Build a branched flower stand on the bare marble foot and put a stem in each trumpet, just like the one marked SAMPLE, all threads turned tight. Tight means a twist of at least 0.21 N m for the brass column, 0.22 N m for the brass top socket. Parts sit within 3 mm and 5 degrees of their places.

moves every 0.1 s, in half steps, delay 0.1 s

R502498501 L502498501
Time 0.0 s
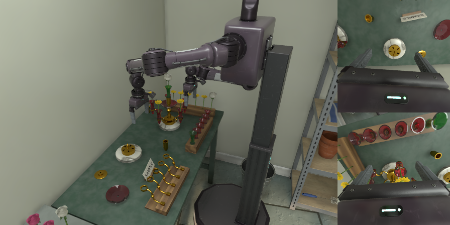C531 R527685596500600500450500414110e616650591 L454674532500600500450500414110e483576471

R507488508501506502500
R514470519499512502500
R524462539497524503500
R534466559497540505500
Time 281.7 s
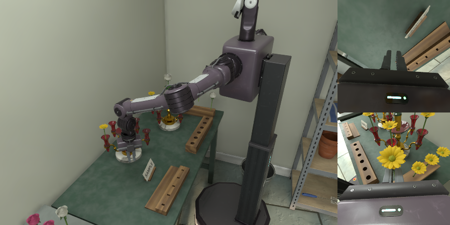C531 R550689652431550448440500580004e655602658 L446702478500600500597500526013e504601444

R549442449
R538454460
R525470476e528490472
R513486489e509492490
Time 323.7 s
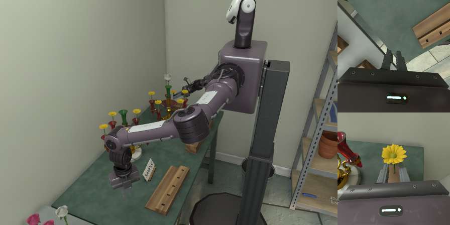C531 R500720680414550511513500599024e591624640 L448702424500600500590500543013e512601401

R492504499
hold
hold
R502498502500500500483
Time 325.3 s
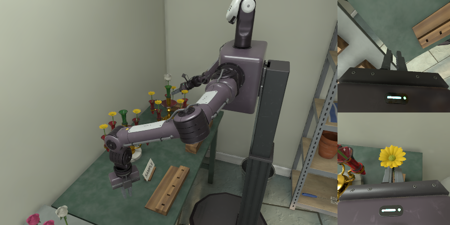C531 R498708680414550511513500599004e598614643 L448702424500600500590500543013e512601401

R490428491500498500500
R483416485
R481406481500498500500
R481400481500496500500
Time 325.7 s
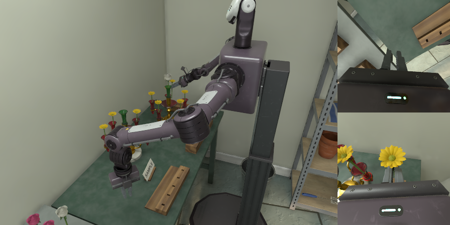C531 R495692678414550511513500599004e607605643 L448702424500600500590500543013e512601401

R481400481
R480402479500498500500
R478400479500496500500
R476402478
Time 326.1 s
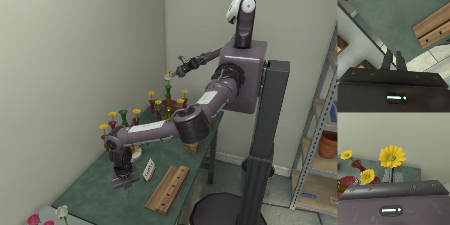C531 R490670673414550509510500599004e615601641 L448702424500600500590500543013e512601401

R468410467500496500500
R460420454498494500500
R449434442498492500500
R444444434500492500500e459486511 Le496502503
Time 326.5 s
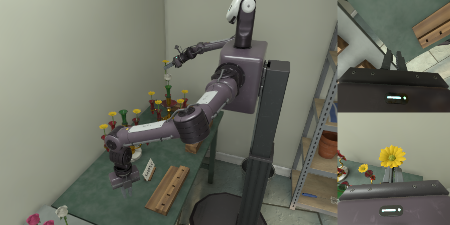C531 R482651665414550506507500600004e613599642 L448702424500600500590500543013e512601401

R441450429500492500500
R441452429500490502500
R446470420500490500500
R449482413500490500500
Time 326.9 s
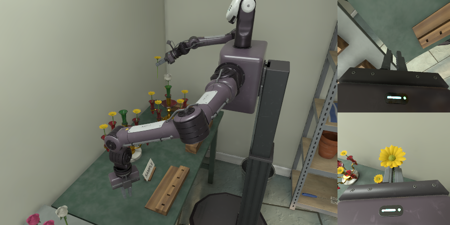C531 R469641649413550500500500600004e603596644 L448702424500600500590500543013e512601401

R452492411500490500500e440486502
R454496408500490502500
R459498405500490502500
R467502404500488500500
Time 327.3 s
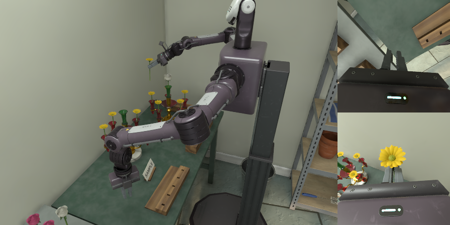C531 R457639629414550493492500600004e591594644 L448702423500600500590500543013e512602401

R473506403500488500500
R479514400500490500500
R487522401500490500500e444502491
R493528402500490500500e450504490
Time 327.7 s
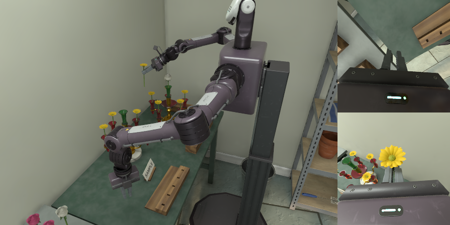C531 R451641609415550487485500599004e582594643 L448702423500600500590500543013e512602401

R498530403500490502500e449508488
R502532402498490500500e449512486
R504530404498490500500e449512484
R505530402500490502500e446512481
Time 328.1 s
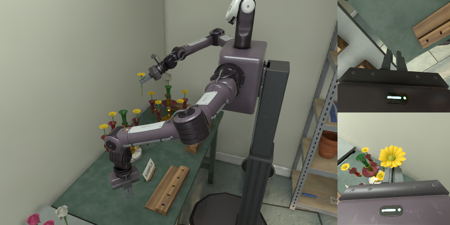C531 R450649584416550479476500597004e569596640 L448702423500600500590500543013e512602401

R512532403500490500500e446512479
R518534406500490500500
R523536407500490502500
R527538410500492500500
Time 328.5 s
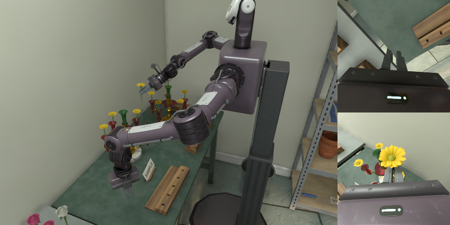C531 R451656565418550474470500595004e561599637 L448702423500600500590500543013e512602401

R528540412500492500500
R526540416500492500500
R520540438500494500500
R514538463
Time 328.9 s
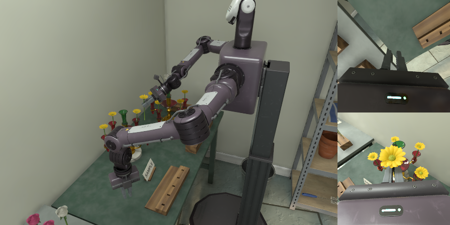C531 R457666543420550468463500593004e549607630 L448702423500600500590500543013e512602401

R509534482498498500500
R505530495
R504518499
hold
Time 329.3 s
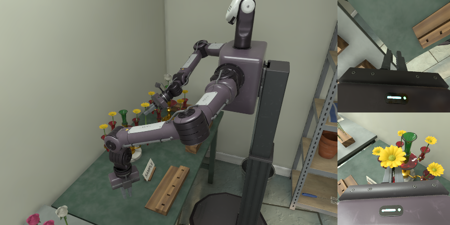C531 R458674539420550467462500593004e548611628 L448702423500600500590500543013e512602401

hold
hold
R504514501e493502493
R502532502
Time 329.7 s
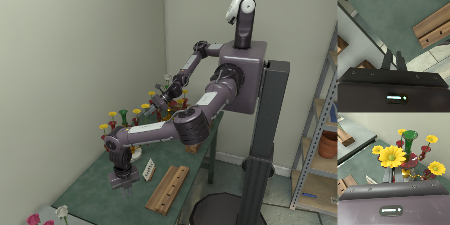C531 R458675539420550467462500593004e547611627 L448702423500600500590500543013e512602401

R502538502
R504540501
R504542501
R504546501
